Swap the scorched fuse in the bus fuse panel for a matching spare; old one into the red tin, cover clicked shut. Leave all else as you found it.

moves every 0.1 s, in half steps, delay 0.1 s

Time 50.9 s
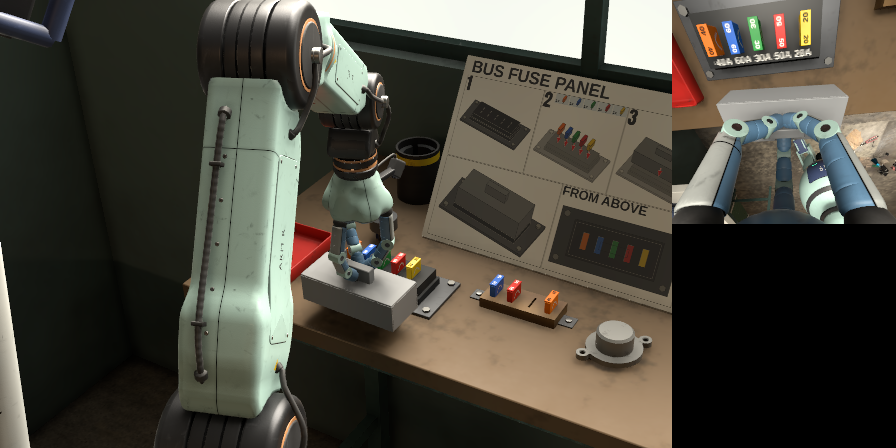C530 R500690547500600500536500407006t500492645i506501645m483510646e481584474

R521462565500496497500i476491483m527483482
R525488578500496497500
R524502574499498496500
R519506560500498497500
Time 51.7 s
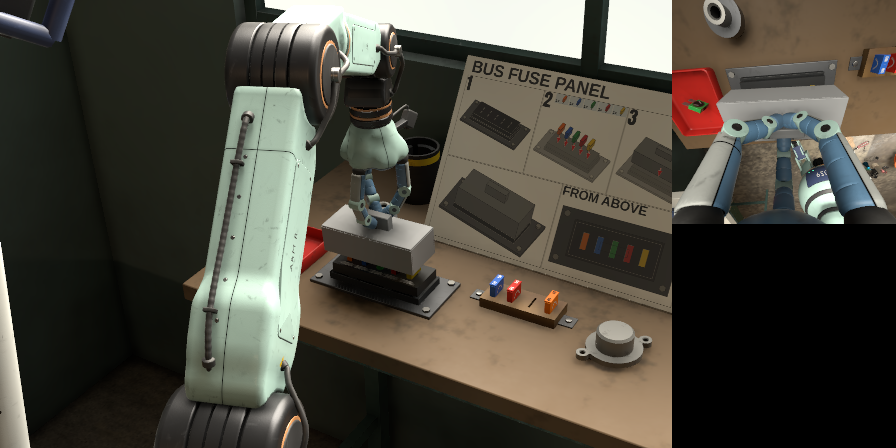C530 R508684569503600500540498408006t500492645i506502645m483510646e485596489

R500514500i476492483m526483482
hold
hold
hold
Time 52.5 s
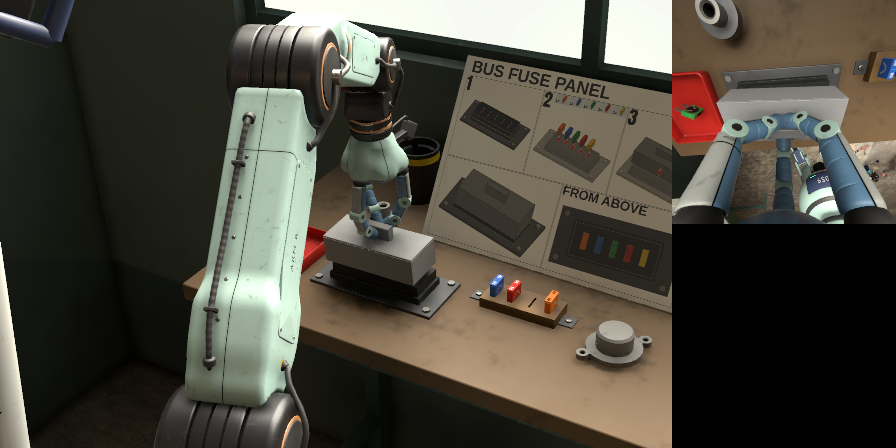C530 R508688569504600501540499408006t500492645i506502645m482510646e485597490

R500508500i476493483m527483481
R506506500
R507504502
R508502503
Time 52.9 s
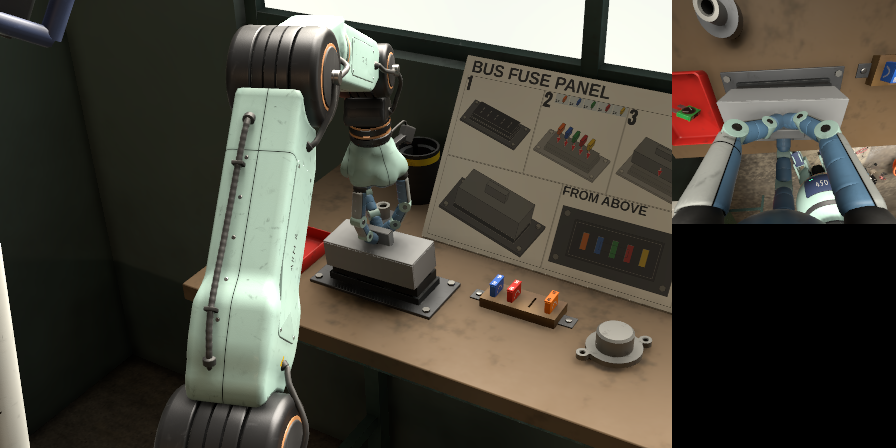C530 R508690569505600501542499409006t500493645i506502645m482510646e485597490

R507504502
R504508501
R503510503499500504500
R503510503496500507500
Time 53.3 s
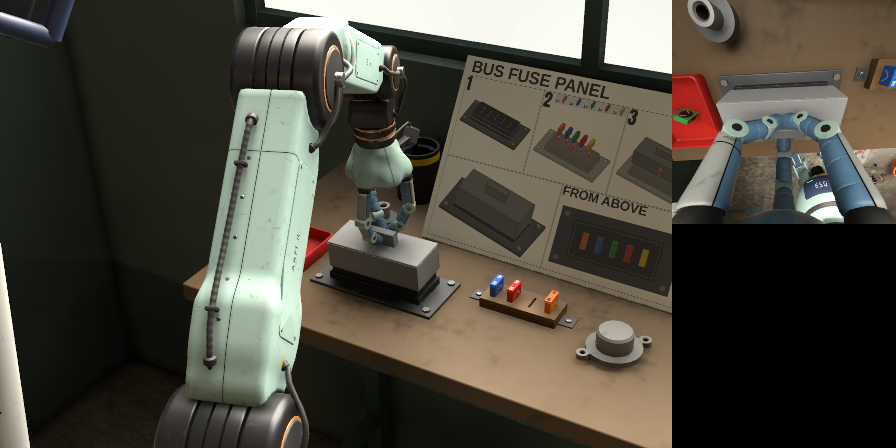C530 R509691570505600501542499409006t500493645i506502645m483510646e485598491

R504512504493500510500t499516490i475494484
R503510503493500510500
R501510501496500507500
R500510500
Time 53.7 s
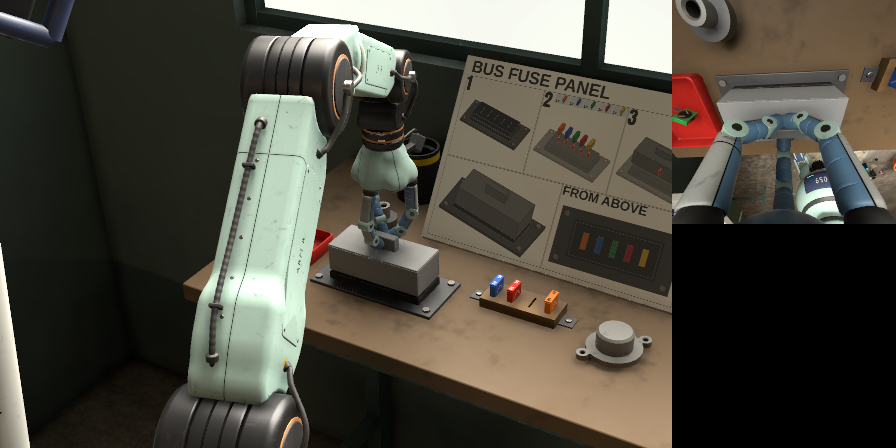C530 R510694570498600497542498409006t500493645i506502645m483510646e488602494

R500512500
R500514500
R500518500
R501522499
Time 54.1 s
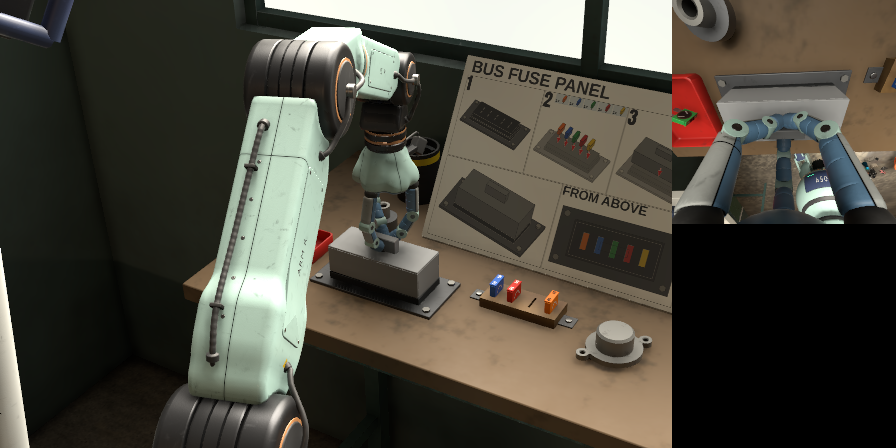C530 R510695570497600497542498409006t500493644i506502645m482510646e488603495

R501524499
R499524499i476488481m527485483
hold
hold
R500510500t500513492i481490486m522488488
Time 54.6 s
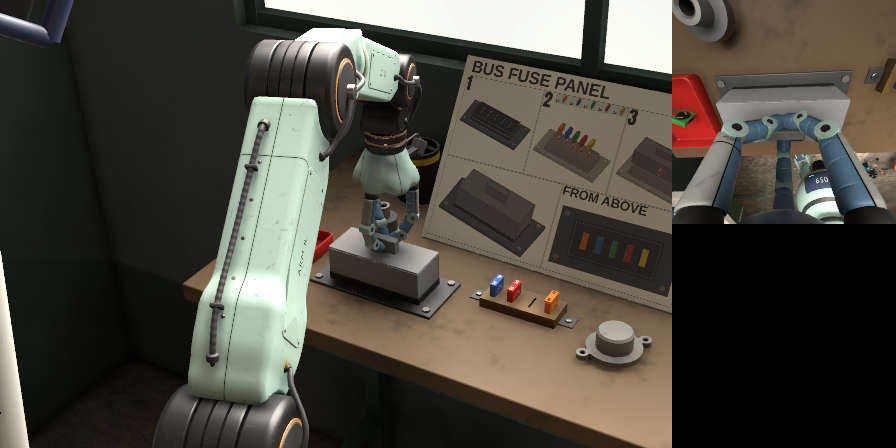C530 R510695570497600497542498409006t500493644i506501645m483510645e488603495

R499500499500500500500t500505497i492496495m509495496
R499498499t500499500i501500500m499500500
R499498499t500497500i502502500m498501500
R499486499t500496500i504503500m497502500
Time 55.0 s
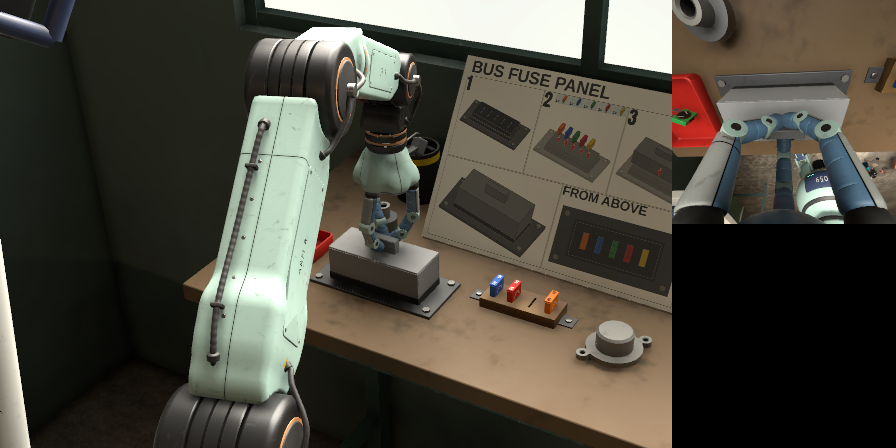C530 R510695570497600497542498409008t500492645i507502645m482510646e488602495

R499470499t500486501i513509500m491506500
R499450496503500500500t500484501i515511500
R499436493507500499500t500489501i510508501m496502500
R496440479516498496500t500486501i514509501m489506500
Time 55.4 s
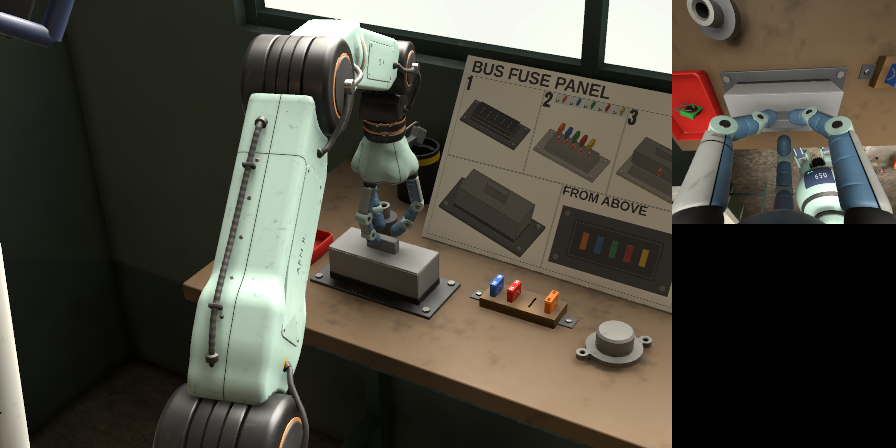C530 R510688570497600498542499409031t500479646i517509645m474515646e488600493

R491448464527498493500t500480501i519511501m483510501
R488456459533498491500m486508500
R488462459534498489500i510506500m495503500
R488466462534498489500
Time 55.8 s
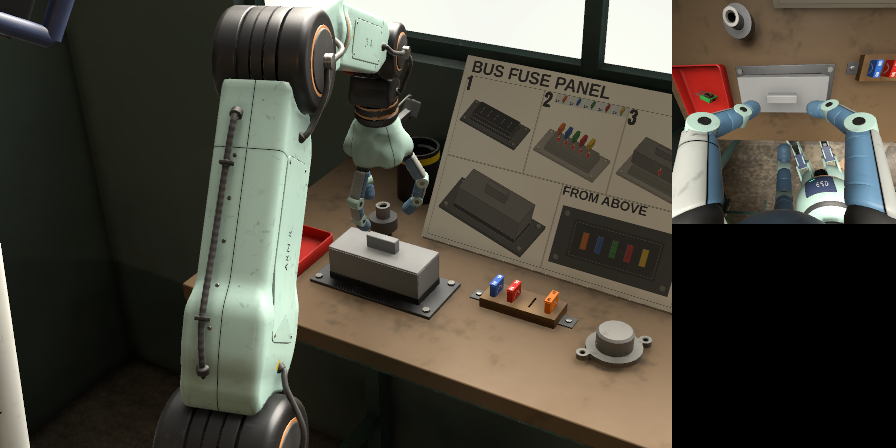C530 R508677564502599516543513411070t500458647i535520647m460523647e483586477

R489468460534498489500
R489468460534500489500t500499500
R489468460533500488500
R489470463530498488500
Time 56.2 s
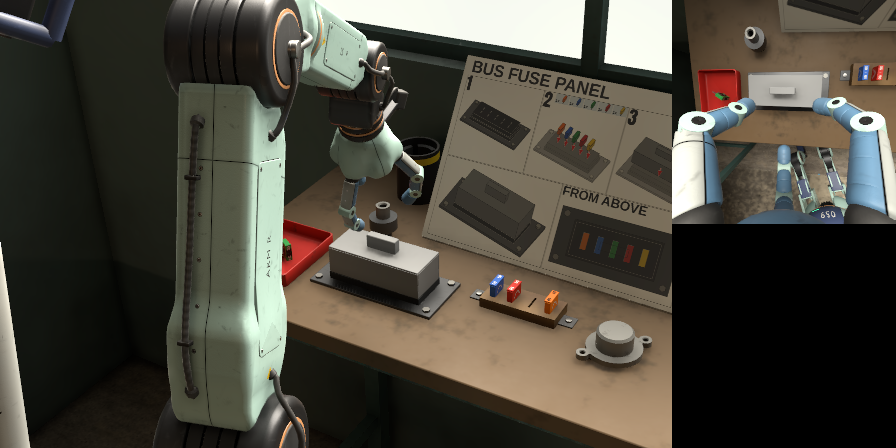C530 R506670556510591541546532417075t500455647i539522647m460523647e476576456

R491474467528498489500
R492480474523500492500
R495486483516500493500
R497494491
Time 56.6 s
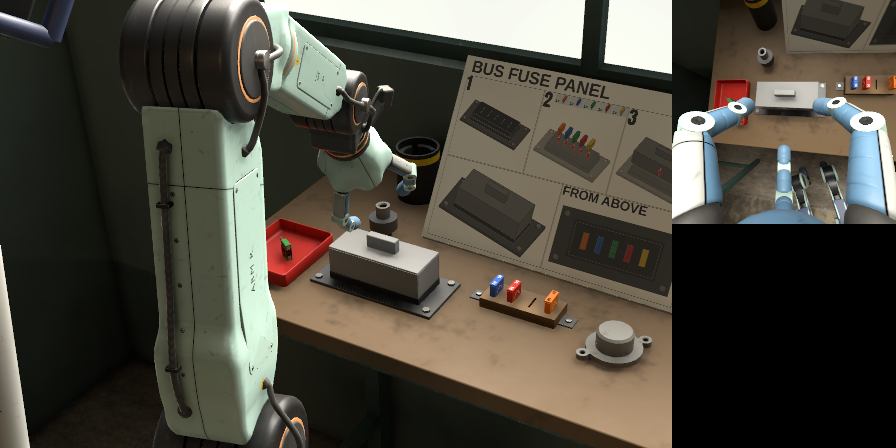C530 R504663549516579559550545426075t500455647i539522647m460523647e472572441

R499498499503500500500
hold
hold
hold
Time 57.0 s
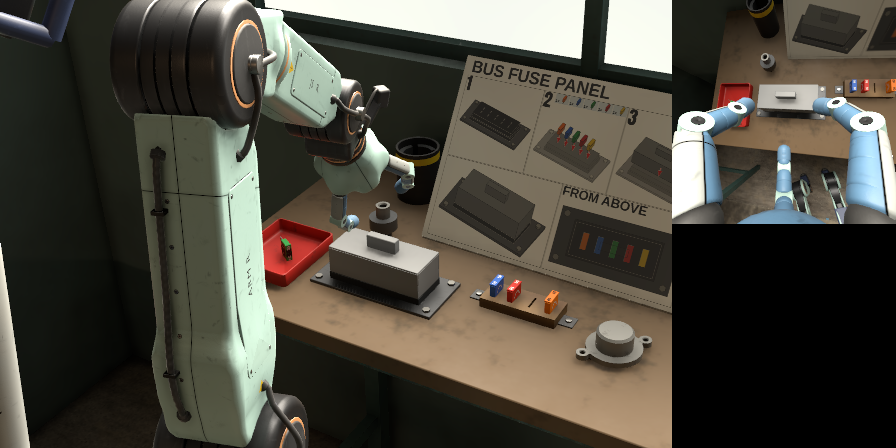C530 R504663549517576562550547428075t500455647i539522647m460523647e471572438

hold
hold
hold
hold
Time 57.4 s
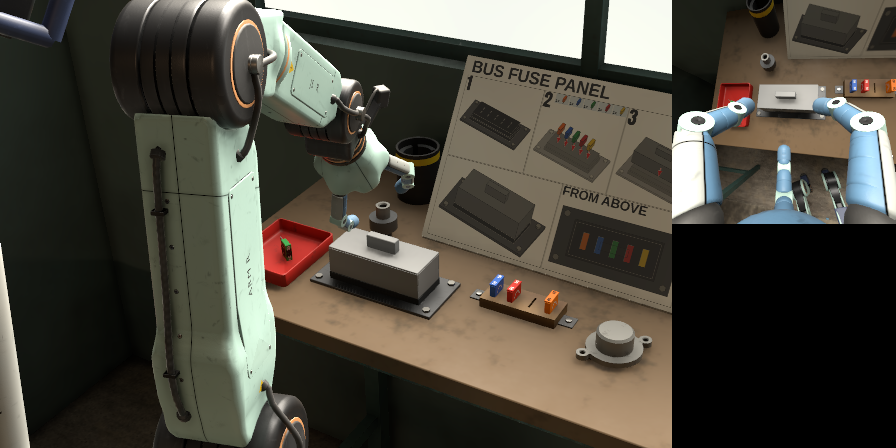C530 R504663549517577562550547428075t500455647i539522647m460523647e471572438

hold
hold
hold
hold
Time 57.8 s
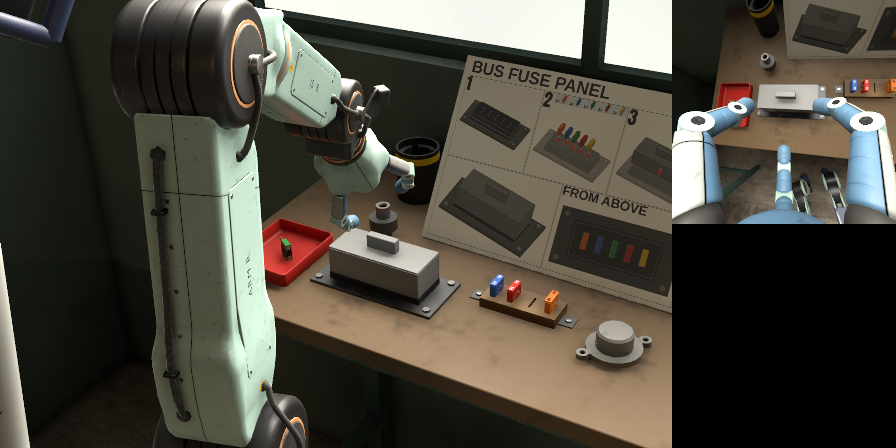C530 R504663549517577562550547428075t500455647i539522647m460523647e471572438

done
